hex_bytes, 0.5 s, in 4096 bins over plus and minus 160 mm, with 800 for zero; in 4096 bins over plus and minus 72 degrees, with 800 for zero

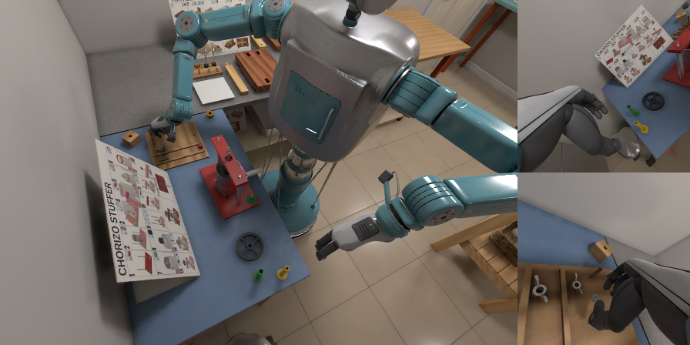R -316 814 684, 0 100 0, -93 0 36, 15, tips 18 26 107, 18 67 108, 7 44 74. L 230 539 168, 0 100 0, 94 0 35, 52, tips 15 -13 124, 21 -80 125, 4 -80 125. Base. Camera 840, 8 83 55, 99 -10 0

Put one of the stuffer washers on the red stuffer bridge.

80280489B7F57F680ED8B800800800800800800800800800800800800800800800752800800800800800800800800800800800800
